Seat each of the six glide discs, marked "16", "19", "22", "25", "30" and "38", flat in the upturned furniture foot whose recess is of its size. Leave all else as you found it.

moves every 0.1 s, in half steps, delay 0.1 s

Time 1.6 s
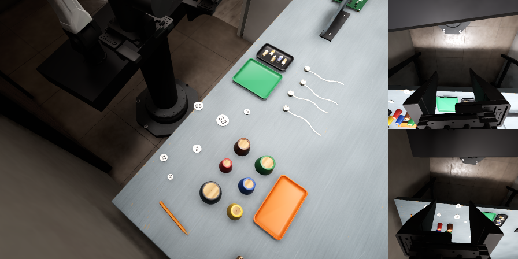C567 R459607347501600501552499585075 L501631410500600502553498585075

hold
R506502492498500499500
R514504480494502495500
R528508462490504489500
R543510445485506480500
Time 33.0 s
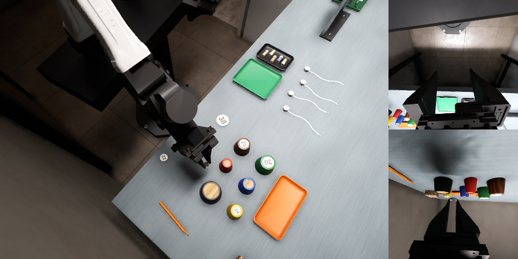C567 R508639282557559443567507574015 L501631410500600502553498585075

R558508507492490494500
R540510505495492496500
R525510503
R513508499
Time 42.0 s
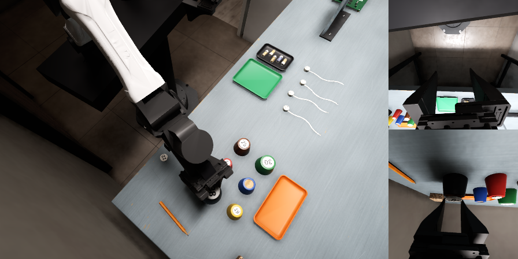C567 R507644266548564440573509568037 L501631410500600502553498585075

R501494503498500499500
hold
R499496502
hold
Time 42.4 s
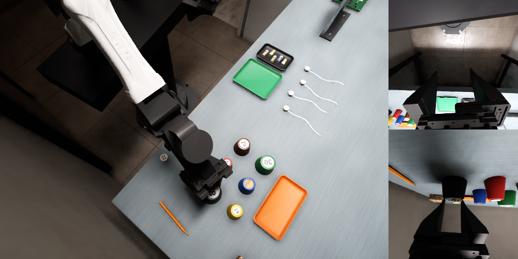C567 R507644266548564440573509568037 L501631410500600502553498585075

hold
R499494502498500499513
hold
hold
hold
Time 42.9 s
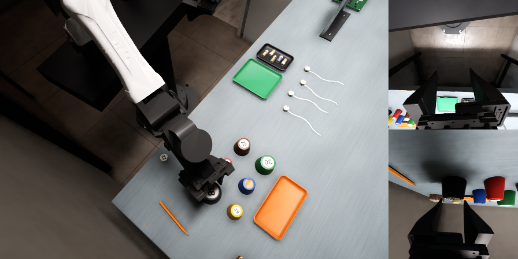C567 R507644266548564440573509568050 L501631410500600502553498585075

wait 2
R503484499
R500476500
R484472506500502500500
R471470515502504501500
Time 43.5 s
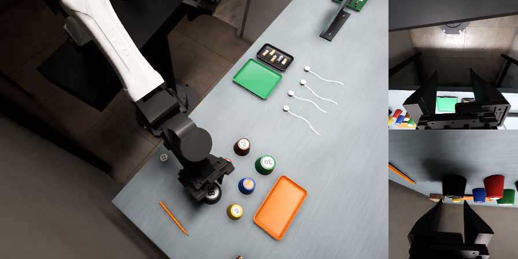C567 R506642267548564440573509568050 L501631410500600502553498585075

R451476531504506502500
R437486542504506502486
R429500551505506504500
R430508554506506505500
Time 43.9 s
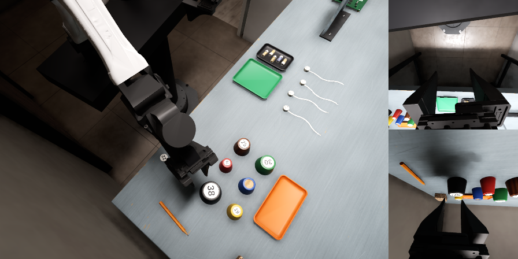C567 R495640274545567440575509566036 L501631410500600502553498585075

R431514555507506503500
R433518551505506502500
R436524550503504503500
R441530548503502503500
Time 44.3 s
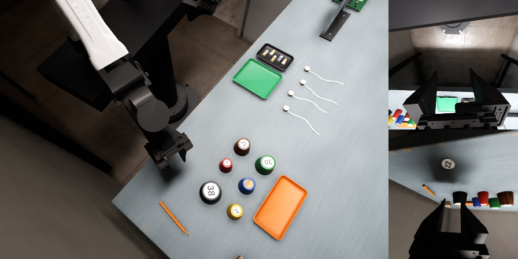C567 R482644284540571442577508563036 L501631410500600502553498585075

R451536540505502502500
R463536529505502502500
R477530516
R490522508500500500500
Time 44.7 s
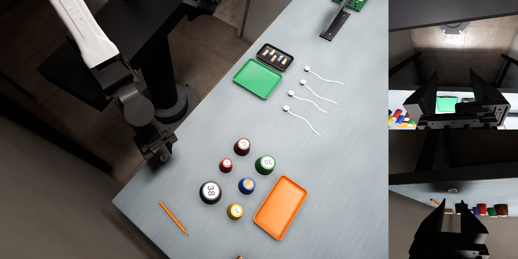C567 R474651291538573444578508563036 L501631410500600502553498585075

R497516503
R497512501
hold
hold
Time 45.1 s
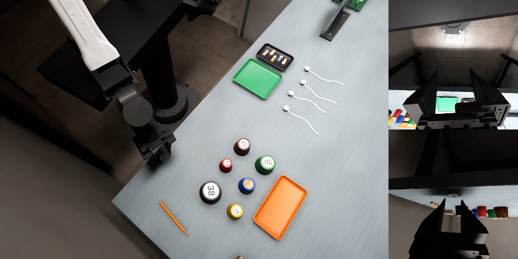C567 R474652291538573443578508562036 L501631410500600502553498585075

hold
R497512503
R497518501
R497520501
R497516501
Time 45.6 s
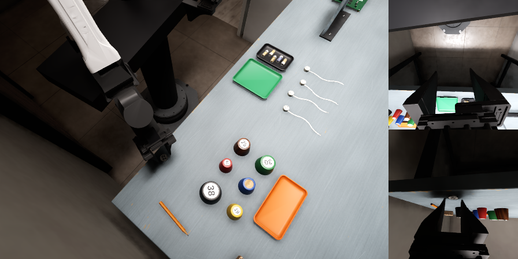C567 R473654291538573443578508562036 L501631410500600502553498585075

R497510501
R498508499
R498508499502500501481
hold
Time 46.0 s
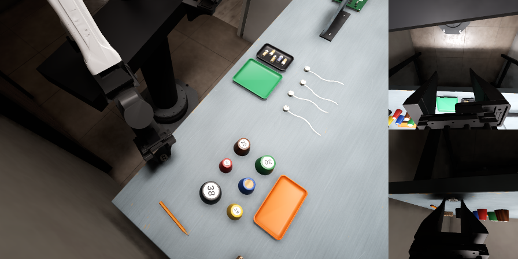C567 R473655290537573443578508562023 L501631410500600502553498585075

R501508503
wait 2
R501508503503498499494
hold
R499508502502498501500
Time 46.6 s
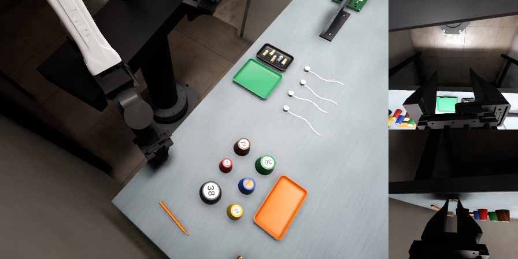C567 R473655290538573443578508562021 L501631410500600502553498585075

hold
R499506502
R502496501500500500500
R505482498499498497500
R513464495
R530450492497496497500
R548450480497494497500
